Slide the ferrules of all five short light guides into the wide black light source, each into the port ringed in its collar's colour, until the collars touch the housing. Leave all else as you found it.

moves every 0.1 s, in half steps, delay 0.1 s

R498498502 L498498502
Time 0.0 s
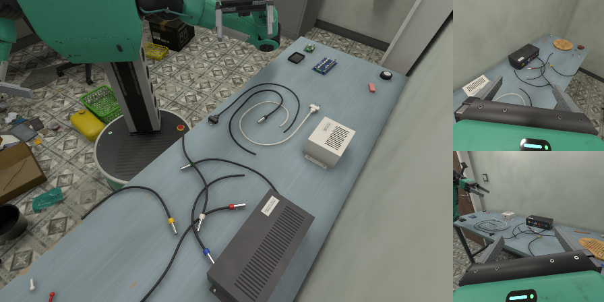C553 R393589340598507482484481403110e296656391 L513577394503550413401513503110e545623487

hold
L496498499
L497498495500502502500
L495500491499502504500e500502488
L494500489499502504500e501504484
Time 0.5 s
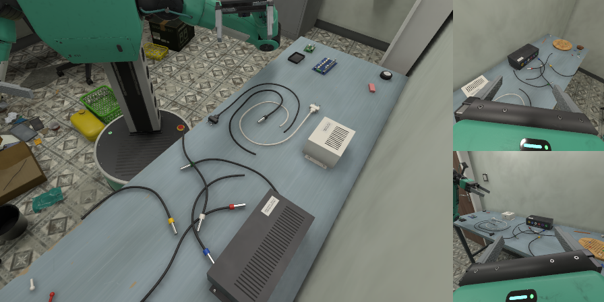C553 R393589340598507482484481403110e296655391 L513577393502550413401512504110e545623487

L490500484499504506500e501504484
L489502478499504508500e501502482
L488504474499504508500e502504478
L486504471501506508500e502502474
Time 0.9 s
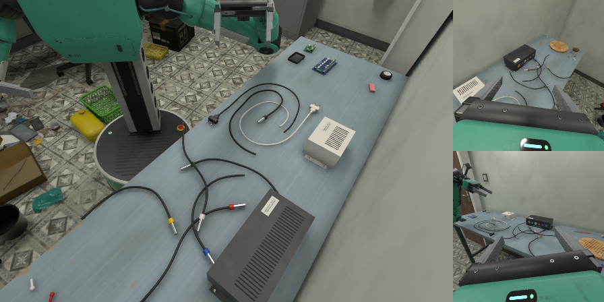C553 R393589340598507482484481403110e296655391 L512578388498550413400507506110e545624483

L483502467500506510500e505502472
L482504463500506510500e503502468
L478506460500506510500e502504464
L475506457500508512500e502502462
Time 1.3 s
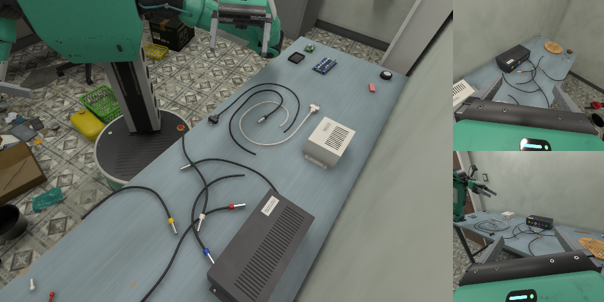C553 R393589340598507482484481403110e296655391 L508580381490550414401500511110e545624477

L471506455500508512500e503500460
L470506450502508511500e505496458
L468506448502508511500e502494454
L464508447502508511500e502494454
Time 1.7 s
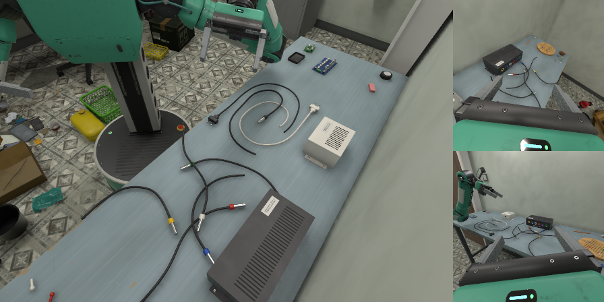C553 R393589340598507482484481403110e296656391 L503581370481550415402491517110e546624469

L460510447503508509500e502492454
L458512446503508509500e502488454
L458514446505508507500e500486451
L456514446505508507500e500482451
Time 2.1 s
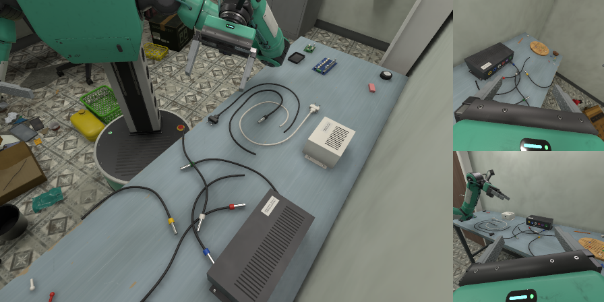C553 R393589340598507482484481403110e296656391 L495584358473551418404484522110e547622459

L456514446505506505500e500478451
L456518446506506503500e502476454
L456520448506506503500e500472453
L459524451506504501500e501472460
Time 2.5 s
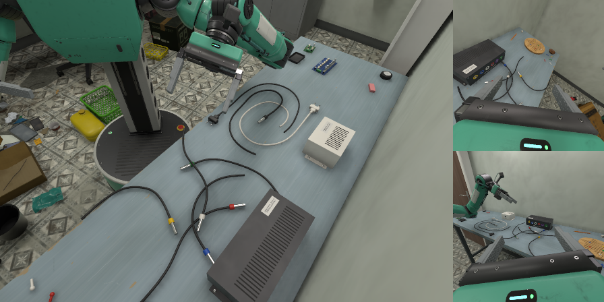C553 R393589340598507482484481403110e296655392 L486588346467554422405480526110e547617449

L463524453506502499500e501466460
L467524456507502497500e500464462
L471528457507500497500e500462464
L476530460507498495500e499462467
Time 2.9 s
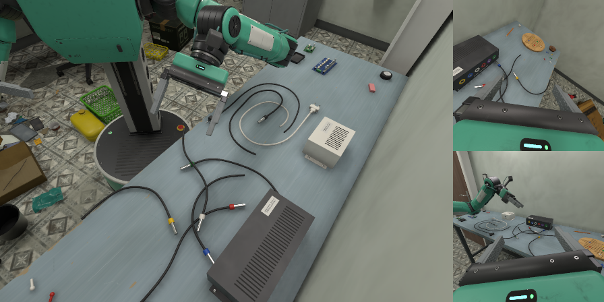C553 R393589340598507482484481403110e296656391 L479594335467558426406479526110e547609440

L484530463505498495500e499460471
L490528464505498493500e498460473
L495530467505496493500e498460475
L501528470505496493500e499456480
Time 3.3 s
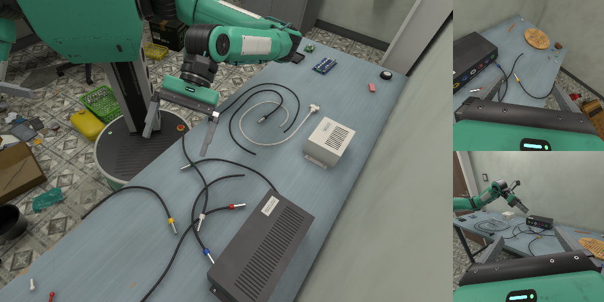C553 R393589340598507482484481403110e296655392 L476601327471563428404482523110e547601434

L508530473505494493500e499460484
L514526476504494490500e498460486
L518526479504494490500e498462488
L522524479504494490500e500460490
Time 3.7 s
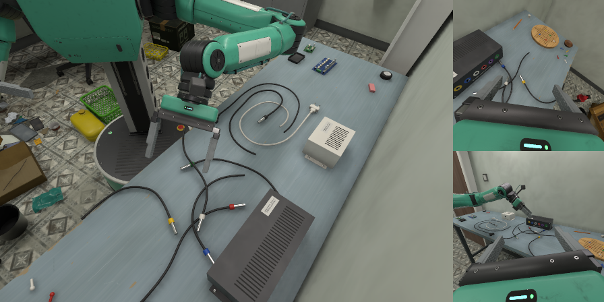C553 R393589340598507482484481403110e296655392 L478608321478567429403488519110e547592431

L523520482501492492500e499462492
L527518484501492492500e501470496
Re503494505 L528514488501494492500e499472496
L528514490501494492500e498472498
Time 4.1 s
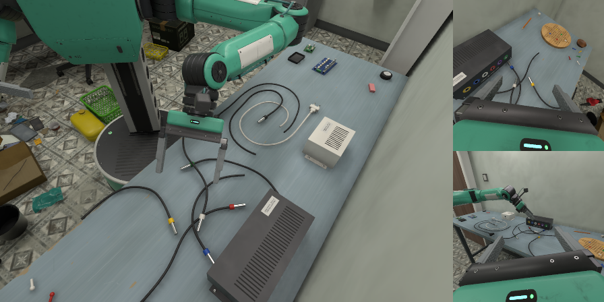C553 R393589340598507482484481403110e296656391 L484613316485569430401493514110e547584430

L528512490501494492500e498474498
L526510492501494494500e498480498
L523508496501494494500e498484498
L521504497501496496500e498488498
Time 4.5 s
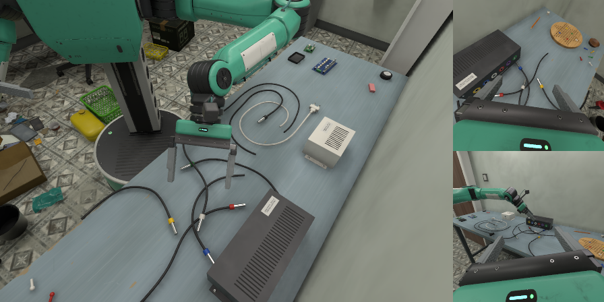C553 R393589340598507482484481403110e296656391 L490616314492571430400498509110e547579430

L514502498501498496500e498488498
L510502500500498498500e498492498
L506500501500498498500e498494498
hold
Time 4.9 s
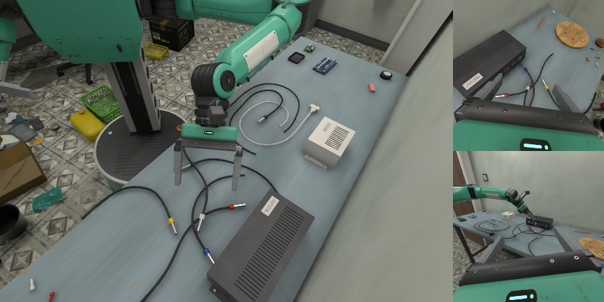C553 R393589340598507482484481403110e296656392 L493617314494571430400500507110e547576430

hold
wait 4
L496496501
hold
L497496504
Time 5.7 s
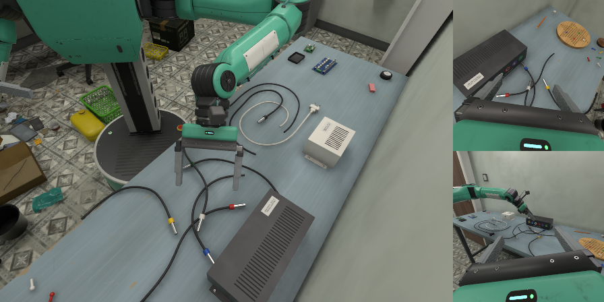C553 R393589340598507482484481403110e296656391 L493617314495571430400500507110e547576430

hold
hold
L497510504500500500485
L497526508500500500460
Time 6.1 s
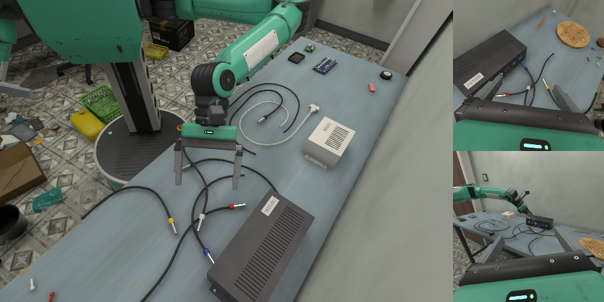C553 R393589340598507482484481403110e296656391 L493617314495571430400500507110e547576430

L496548513500500500462
L495562517500500500460
L495564517500500500471
L495560517500500500479
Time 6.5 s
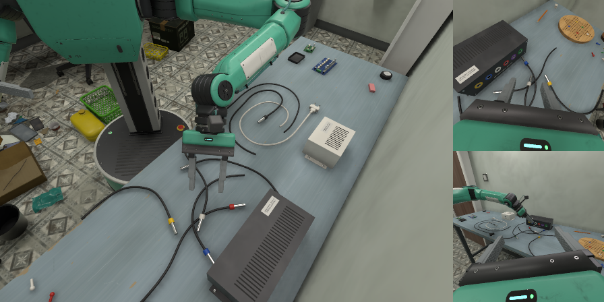C553 R393589340598507482484481403110e296656391 L493626316495571430400500507043e548579431

L496548513
L496532512e500504500
L497514508e500502498
Le498498498
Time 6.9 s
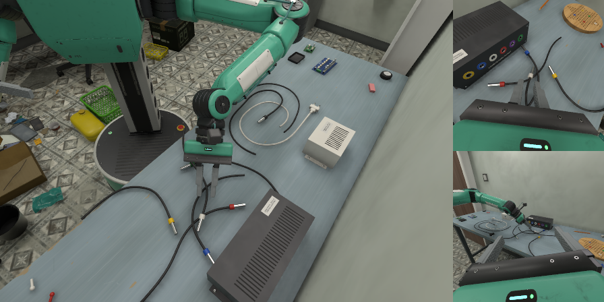C553 R393589340598507482484481403110e296656391 L492637319495571430400500507022e548583432

hold
hold
L496508489
L496518477
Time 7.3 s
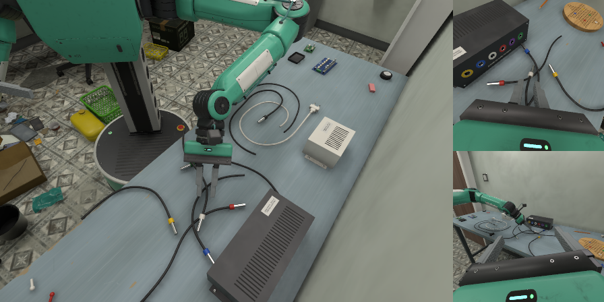C553 R393589340598507482484481403110e296656391 L492637319495571430400500507022e548582432

L493528470502500498500
L493530470
L493526479
L496520489
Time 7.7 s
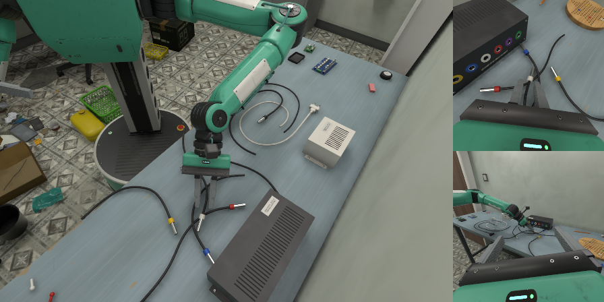C553 R393589340598507482484481403110e296656391 L491643313495572431400500507022e545584426

L497508495
hold
hold
L500498502500500500478
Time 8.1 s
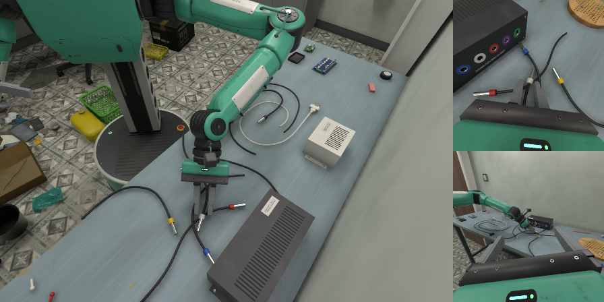C553 R393589340598507482484481403110e296656391 L490646311495572431400500507022e545586424

hold
hold
hold
L497494504
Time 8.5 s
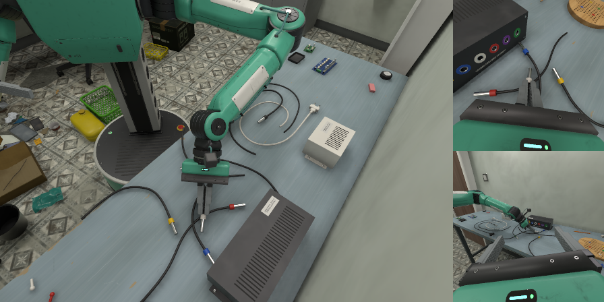C553 R393589340598507482484481403110e296656391 L490646311495572431400500507005e545586424

L497480504
L495462505
L480454525500510500500
L462458548500520500500
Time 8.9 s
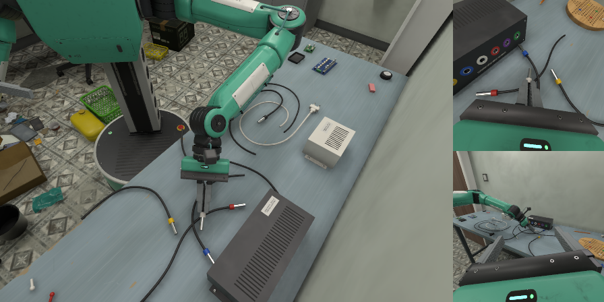C553 R393589340598507482484481403110e296656391 L490642311495572431400500507005e545585425

L448474570500526500500e514486537
L443492578500530500500e516492537
L450518567500528500500e511504530
L464538547500520500500
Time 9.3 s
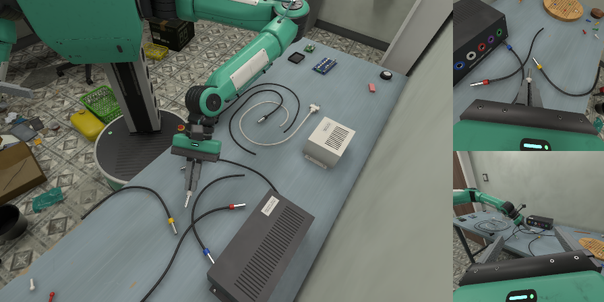C553 R393589340598507482484481403110e296656391 L480637325483572433403500524005e548582432

L480544525
L492534509500504500517
L497518504
hold
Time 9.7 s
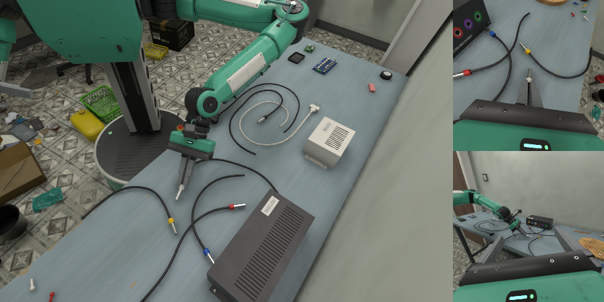C553 R393589340598507482484481403110e296656391 L476645331477572435406500533005e549585434

hold
hold
hold
hold
L501478494
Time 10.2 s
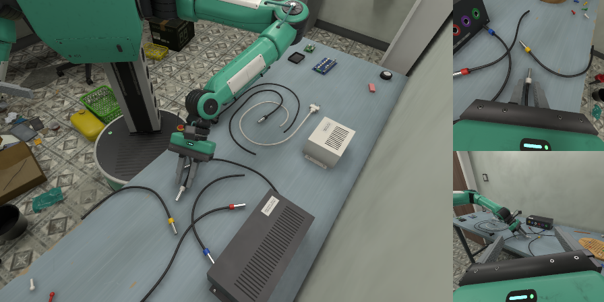C553 R393589340598507482484481403110e296656391 L476646331477572435406500534022e549585434

L502458486500498500500
L507450471498486502500
L511456459498472502500e485486465
L511472455496466501500
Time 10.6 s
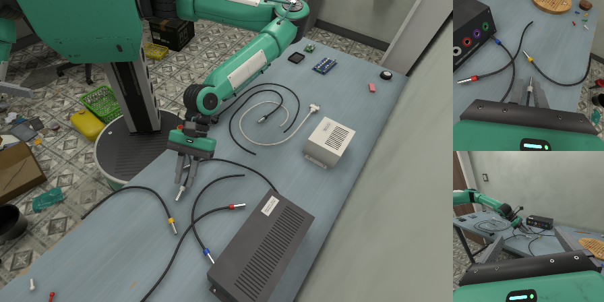C553 R393589340598507482484481403110e296656391 L477638326481571433404500527022e548584433

L513486458494464499500
L515494460494462499500
L514496464494460501500
L514498464494460499500
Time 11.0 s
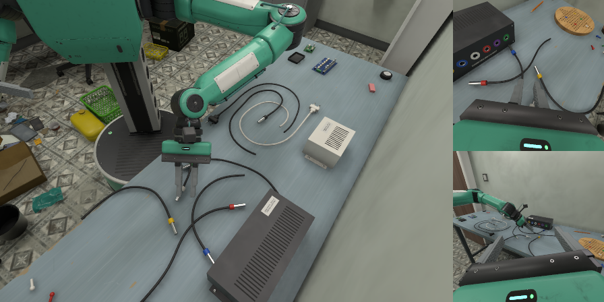C553 R393589340598507482484481403110e296656391 L480635317500569428400500500022e545583424

L514500464494462499500
L514496464494462499500e466502446
L514498466494462497500
L514498466494462497500
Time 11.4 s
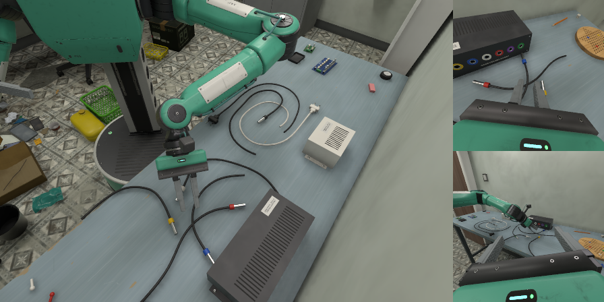C553 R393589340598507482484481403110e296656391 L484636308521566428404500472022e539585414

L514500466496462497500
L514508462496462497500
L514518462496466497500
L511526467496478497500
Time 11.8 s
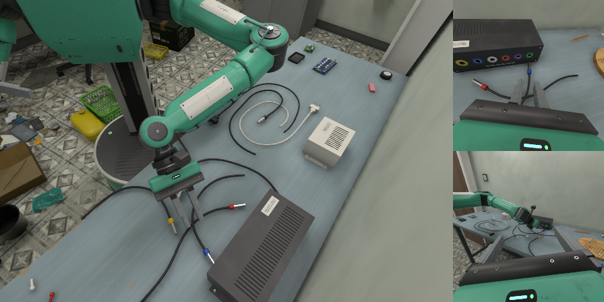C553 R393589340598507482484481403110e296656391 L487637300541563435416500446022e530587403

L508526477498490498500
L504518490
L500504498
hold
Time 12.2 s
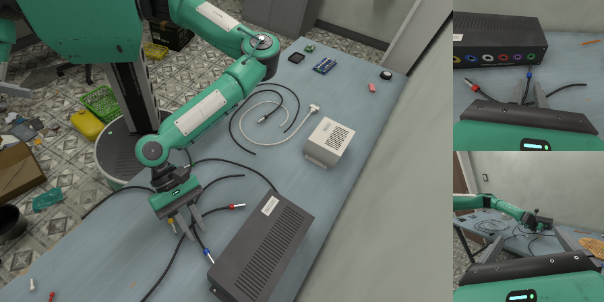C553 R393589340598507482484481403110e296656391 L489642296547562437420501440022e525590397

hold
L506502491
L513508482498500502500
L515514480e495502495
L513516482
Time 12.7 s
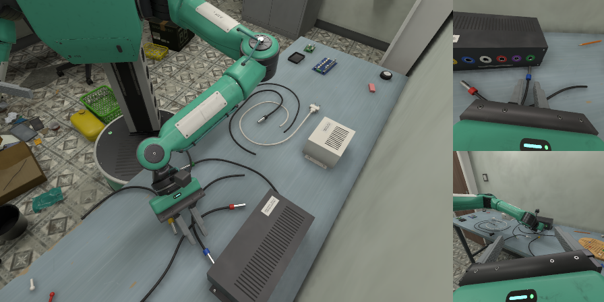C553 R393589340598507482484481403110e296656391 L490643293547562437420500440022e525591397

L508514487500502500500
L505514495
L504508501
hold
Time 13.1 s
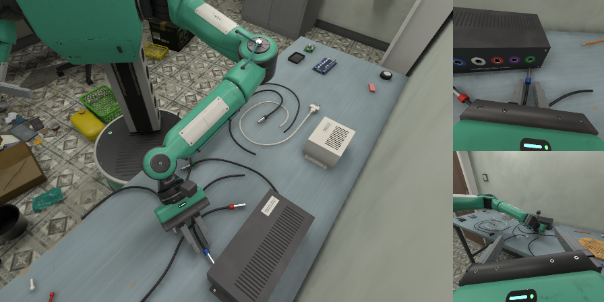C553 R393589340598507482484481403110e296656391 L492647290546562437419499441022e524592396

hold
L500498502500500500478
hold
hold
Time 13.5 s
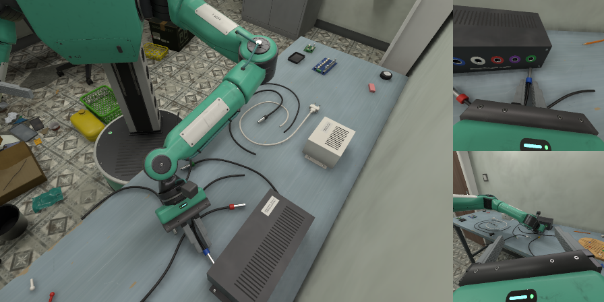C553 R393589340598507482484481403110e296656391 L492647290546562437419499441006e524592396

hold
L493490505500498500500
L484480514498496500500
L485470530496492497500
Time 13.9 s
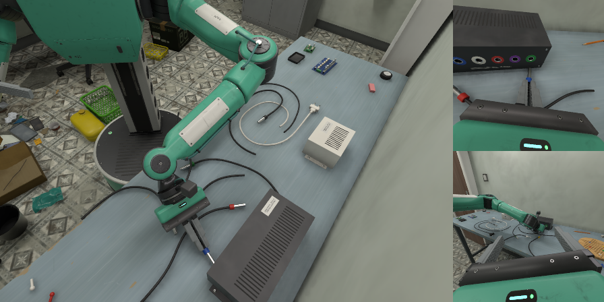C553 R393589340598507482484481403110e296656391 L491646291546562437420499440005e524592396

L499466553497486495500
L523470569497480495500
L548484577497478495500
L564494577495478495500
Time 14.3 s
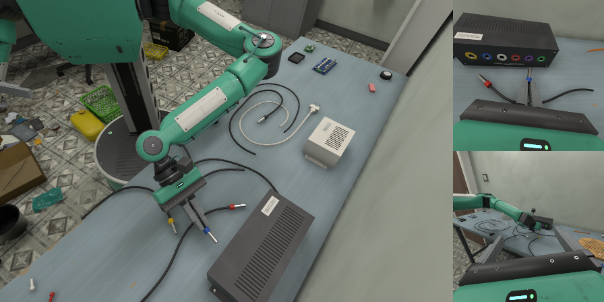C553 R393589340598507482484481403110e296656391 L493640302555559441427500432005e527590399

L567496576495478495500e537496545
L559496560497480495500
L544496540499486496500
L531500519
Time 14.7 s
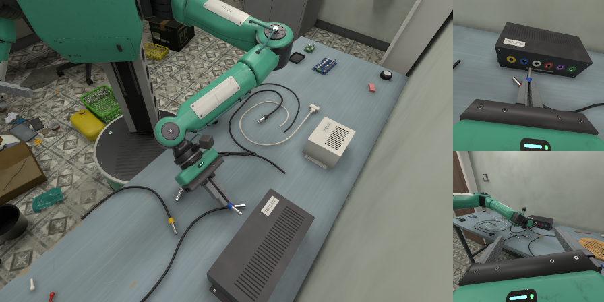C553 R393589340598507482484481403110e296655392 L507640316565555447437499422005e535590409

L522498502500496498500
L513498496
hold
hold
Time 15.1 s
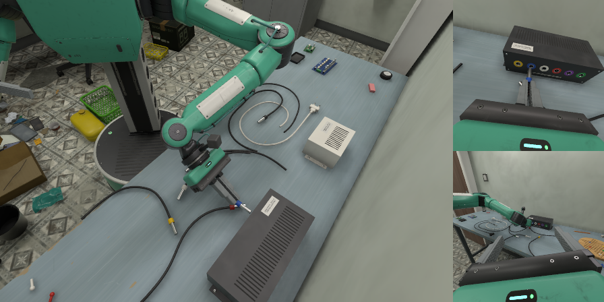C553 R393589340598507482484481403110e296656392 L511640317566555449439500420005e537590411

hold
L500496498
L501496494
L501496494
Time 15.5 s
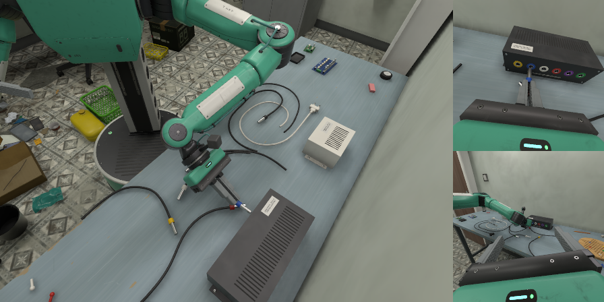C553 R393589340598507482484481403110e296656392 L511640316566555449439500421005e536590411

L503496496
L504496499
L507496497
L509498495498502500500
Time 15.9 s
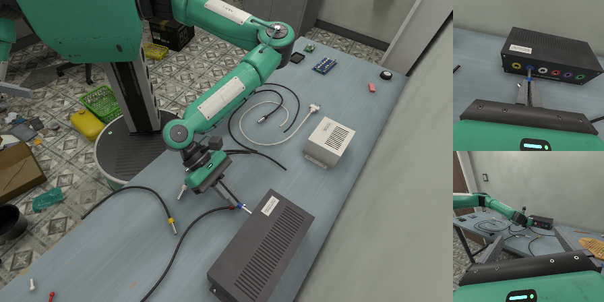C553 R393589340598507482484481403110e296656392 L511640315566555449439500421005e536590410

L511498494
L516498490
L518498487498502498500
L521498485
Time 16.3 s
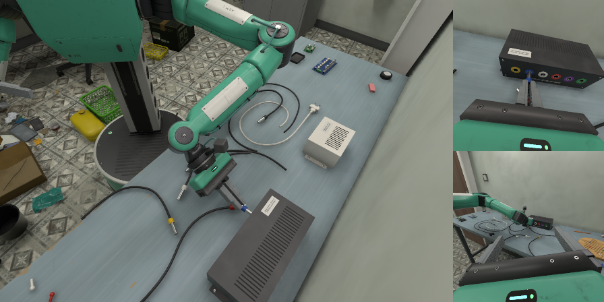C553 R393589340598507482484481403110e296656392 L514640313566555448438500421005e537590411

L523498485
L518498489
L516500488
L509498493
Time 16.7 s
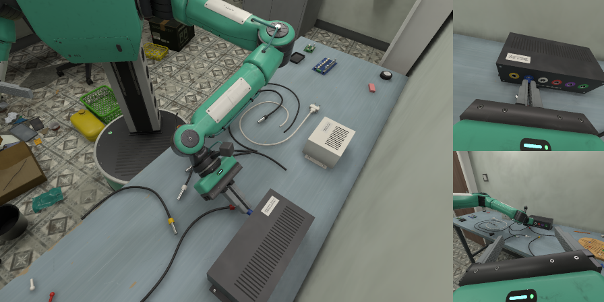C553 R393589340598507482484481403110e296656392 L518640310566554448438500422005e537590411

hold
L504498499
hold
L504498499500500500517
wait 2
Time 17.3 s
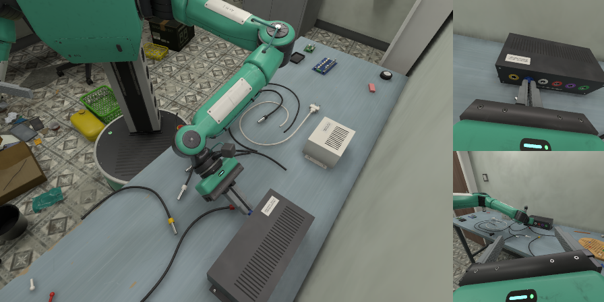C553 R393589340598507482484481403110e296656392 L518640310566554448438500422009e537590411

hold
L495494503
L486484510
L473474518500496502500e495484491
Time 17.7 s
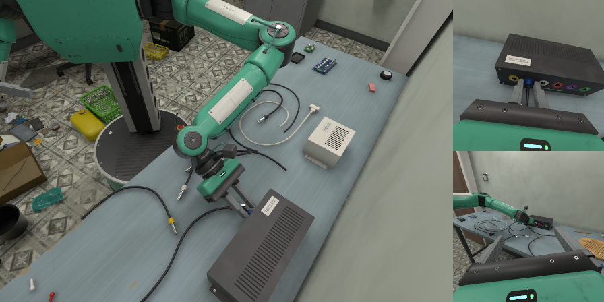C553 R393589340598507482484481403110e296656392 L519640310566554448438500422022e537590411

L456472521503486505500e479488470
L442478521507474509500e463496451
L436490518508468511500e453504442
L439500516508466511503e447496439
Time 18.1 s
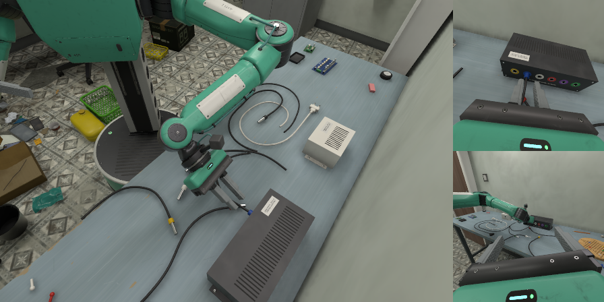C553 R393589340598507482484481403110e296655392 L510635313569558455446499416022e534587407

L439502514506468511500e445480440
L441504515504470511506e448470447
Re502500498 L447506512503478509500e456470458
Re500502498 L460506510501488504500e466476470
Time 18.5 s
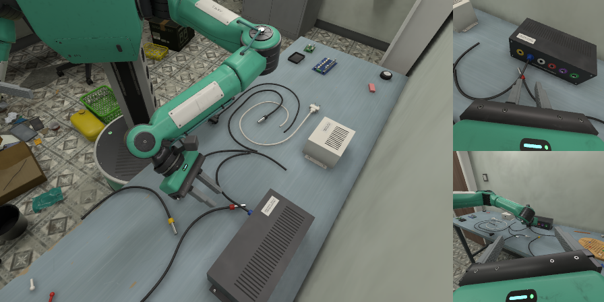C553 R393589340598507482484481403110e296655392 L498636316572565475467500406028e523584395

L479504507502494502500e479486482
L493500503
hold
hold
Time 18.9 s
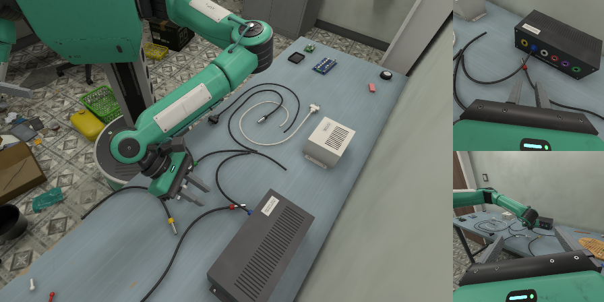C553 R393589340598507482484481403110e296656391 L492637317572567480473500404028e519580391

hold
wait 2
L502498502
hold
hold
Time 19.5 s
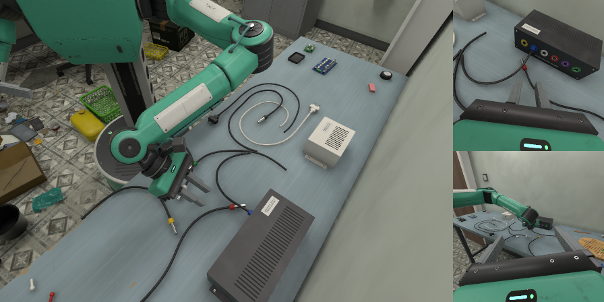C553 R393589340598507482484481403110e296656391 L493637317572567480473500404028e519580391

hold
L511510496500504500500
L522524487500506500500
L533536487498506500500
L533538487498506502500
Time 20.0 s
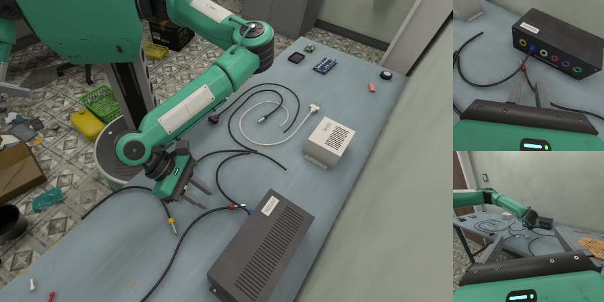C553 R393589340598507482484481403110e296656391 L495639316571567479471500404028e520581392

L523532494
L514522500500502500500
L506512503
hold
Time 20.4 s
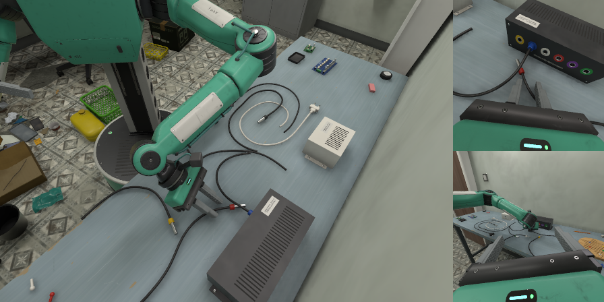C553 R393589340598507482484481403110e296656391 L500647314570567476468500405028e522585394

hold
L498496502500500500472
hold
L500498502
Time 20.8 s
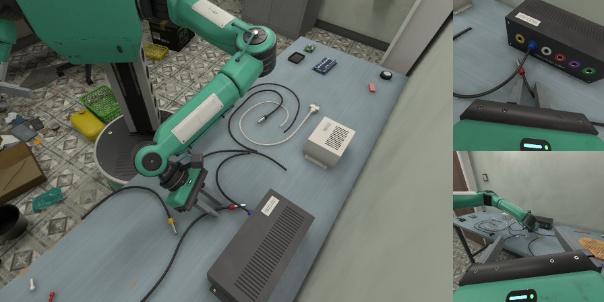C553 R393589340598507482484481403110e296656391 L500647314570567476468500405014e522585394

hold
L498496502
L485490491
L472478483498502500500
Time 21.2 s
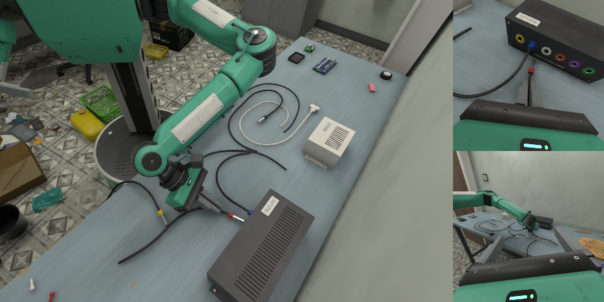C553 R393589340598507482484481403110e296656391 L500647314570567476468500405005e522585394

L469452489498506498500
L472430499499514496500
L478440500497522493500
L485466495497530493500
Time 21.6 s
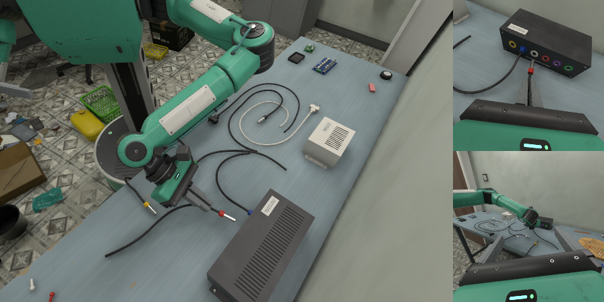C553 R393589340598507482484481403110e296656391 L494636312570565470461500408005e520581392

L490496488495532491500
L496516487495530493500e511496510
L504528487497518495500e504506503
L512528488
